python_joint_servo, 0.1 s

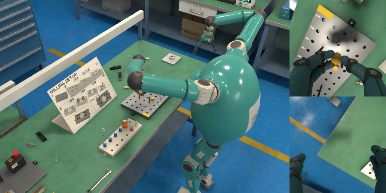R joints 84 114 -78 132 104 -78 -4, 284 -398 191, 1 1 -100, 78 63 1, 126, tips 0 -75 146, 12 74 147, -12 74 147. L joints 98 60 -92 103 -78 74 90, 443 171 129, -4 -2 -100, 87 50 -5, 11, tips 0 14 145, 12 -14 146, -12 -14 146. Torso joints 486. Base. Camera -370 1297 1311, 43 -62 -66, -82 -58 1
right.servo_j([1.460, 1.995, -1.362, 2.298, 1.823, -1.353, -0.062])
right.gripper.move(0.126)
right.move_thumb(0.000, -0.075, 0.146)
right.move_index(0.012, 0.074, 0.147)
right.move_middle(-0.012, 0.074, 0.147)
left.servo_j([1.711, 1.043, -1.599, 1.797, -1.365, 1.297, 1.578])
left.gripper.move(0.011)
left.move_thumb(0.000, 0.014, 0.145)
left.move_index(0.012, -0.014, 0.146)
left.move_middle(-0.012, -0.014, 0.146)
torso.move(0.486)
base.move(0.000, 0.000, 0.000)

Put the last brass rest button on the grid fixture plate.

right.servo_j([1.463, 2.000, -1.360, 2.300, 1.826, -1.353, -0.064])
left.servo_j([1.752, 0.900, -1.605, 1.703, -1.344, 1.293, 1.630])
left.gripper.move(0.000)
left.move_thumb(0.000, 0.002, 0.140)
left.move_index(0.012, -0.005, 0.142)
left.move_middle(-0.012, -0.005, 0.142)
